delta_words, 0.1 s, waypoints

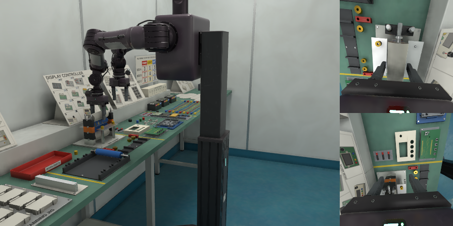R -292 310 1724, 0 100 0, 93 0 -38, 70. L -391 387 1585, 0 100 0, -92 0 38, 58. Base. Camera 525, 0 22 97, 100 1 0

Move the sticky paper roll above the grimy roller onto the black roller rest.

R right 0 tipaway 0 L right 1 tipaway 0 close 21 B499499500
